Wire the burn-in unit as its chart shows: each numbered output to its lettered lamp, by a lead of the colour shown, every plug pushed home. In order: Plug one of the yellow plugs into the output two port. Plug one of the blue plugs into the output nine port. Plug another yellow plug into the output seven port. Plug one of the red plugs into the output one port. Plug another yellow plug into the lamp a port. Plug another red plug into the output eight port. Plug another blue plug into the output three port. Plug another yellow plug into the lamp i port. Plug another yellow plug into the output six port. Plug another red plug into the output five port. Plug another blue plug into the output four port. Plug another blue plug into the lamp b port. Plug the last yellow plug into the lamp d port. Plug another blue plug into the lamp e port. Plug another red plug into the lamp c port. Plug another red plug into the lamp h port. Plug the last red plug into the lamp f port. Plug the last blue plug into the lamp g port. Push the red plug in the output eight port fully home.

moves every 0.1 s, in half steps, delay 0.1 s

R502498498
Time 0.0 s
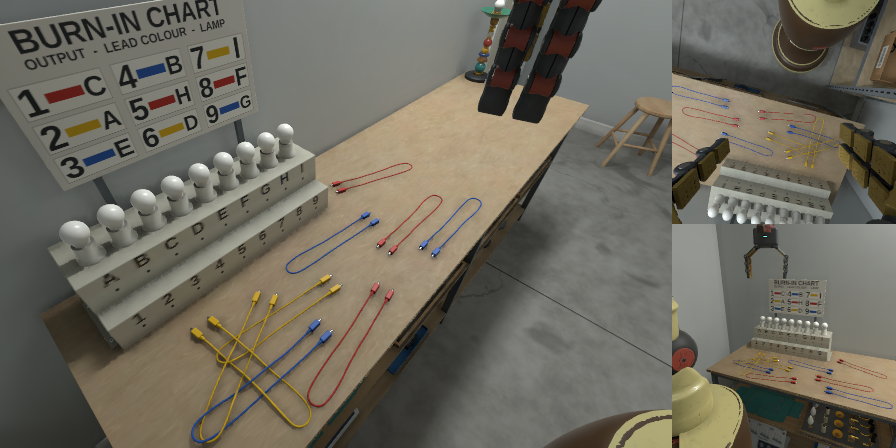C544 R544531328501600500459500409132e612460248

B502498500
B508494500
R502498502 B517488500
B525482501
B532477501
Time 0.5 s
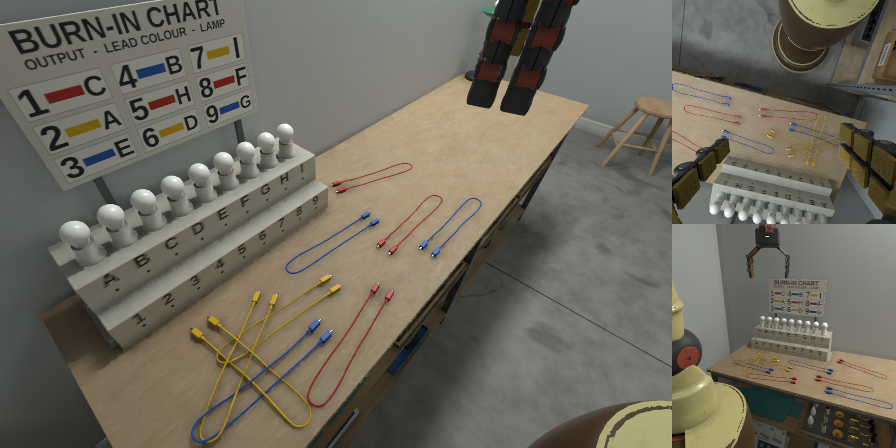C544 R541531332501600500459501409132e610460252

B537473501
B540471501
B542470501
B542470500
B539472500
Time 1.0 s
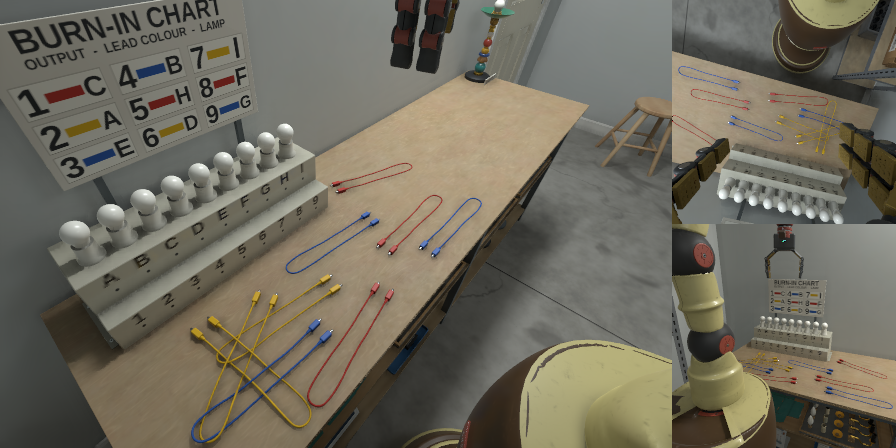C544 R528531354501600500459500409132e598460273

B535475501
B529479501
B521484501
B513490500
hold
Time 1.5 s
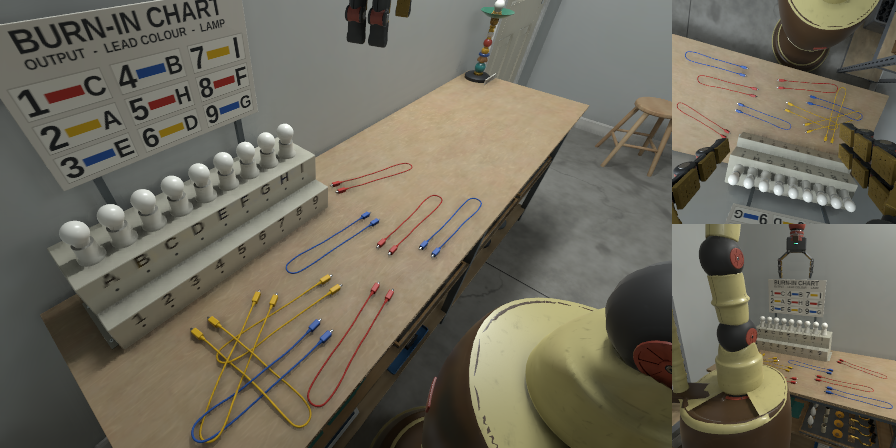C544 R519532371501600499459500409132e588460290

hold
hold
hold
hold
R484522495500500500460
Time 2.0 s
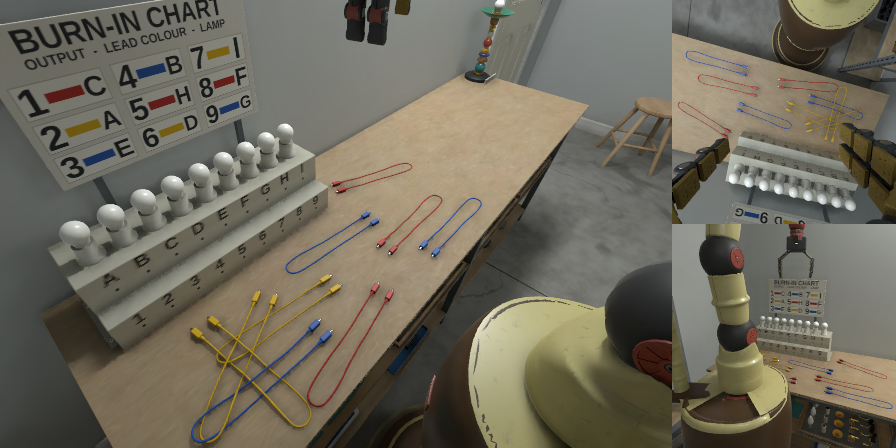C544 R518531371501600500459500409132e587460292

R469548485500502500460
R450574476500504500460
R438588473500504502500
R432600470500506502460
R432600468500506502460
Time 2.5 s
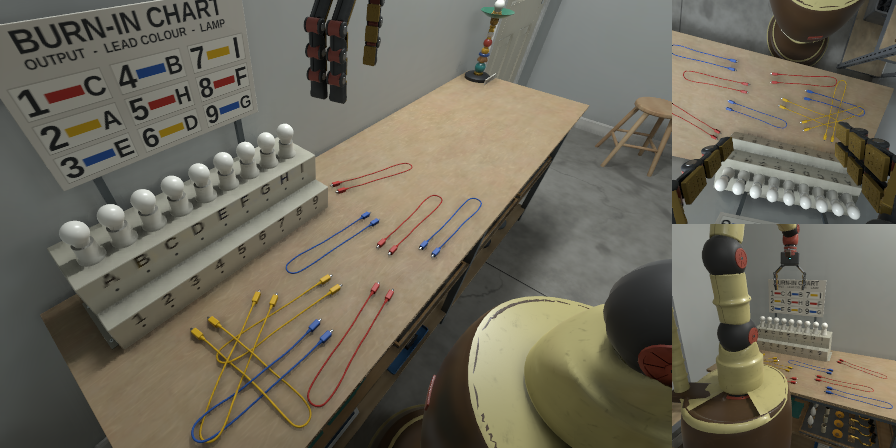C544 R506549366502600500457500410122e583461295

R430602468500506504460
R430602468500506504460
R432602468500508504460
R430602468500508502460
R430602470500508502463
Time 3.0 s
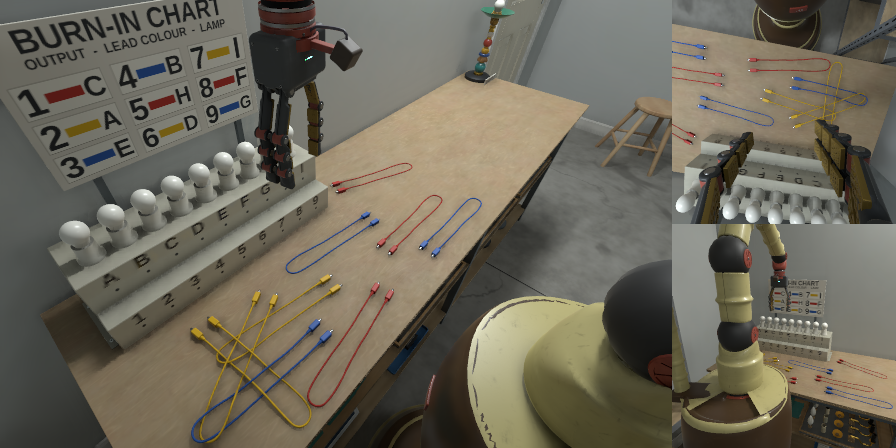C544 R488577358502600500451501413076e569465303

R430604470500506504500
R430602470500508504500
R430602470500508504500
R430602470500508504500
R430602470500508504500
